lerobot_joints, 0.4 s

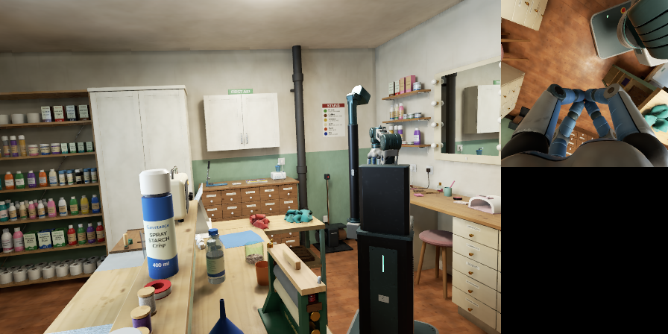R joints -13 -11 -25 110 -2 94 -90, 408 126 288, 0 0 -100, -46 89 0, 6, tips 0 -12 156, 13 0 156, 0 13 157, -14 0 157. Torso joints 587. Base. Camera -1656 -217 564, 83 55 -10, 54 -84 -6
{"j1.pos": -13.5, "j2.pos": -11.0, "j3.pos": -24.6, "j4.pos": 110.4, "j5.pos": -2.5, "j6.pos": 94.3, "j7.pos": -90.3, "grip.pos": 4, "thumb_x.pos": 0.0, "thumb_y.pos": -12.1, "thumb_z.pos": 156.0, "index_x.pos": 13.3, "index_y.pos": 0.0, "index_z.pos": 156.1, "middle_x.pos": 0.0, "middle_y.pos": 13.0, "middle_z.pos": 156.5, "ring_x.pos": -13.7, "ring_y.pos": 0.0, "ring_z.pos": 156.6, "t1.pos": 586.9, "forward.pos": 0.0, "left.pos": 0.0, "turn_left.pos": 0.0}

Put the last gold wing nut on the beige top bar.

{"j1.pos": -13.4, "j2.pos": -11.0, "j3.pos": -24.4, "j4.pos": 110.3, "j5.pos": -2.4, "j6.pos": 94.2, "j7.pos": -90.5, "grip.pos": 0, "thumb_x.pos": -1.0, "thumb_y.pos": 3.7, "thumb_z.pos": 146.3, "index_x.pos": -1.8, "index_y.pos": 3.0, "index_z.pos": 147.5, "middle_x.pos": -2.0, "middle_y.pos": -10.0, "middle_z.pos": 141.5, "ring_x.pos": 3.3, "ring_y.pos": 3.0, "ring_z.pos": 146.6, "t1.pos": 586.9, "forward.pos": -53.3, "left.pos": 2.1, "turn_left.pos": -4.6}
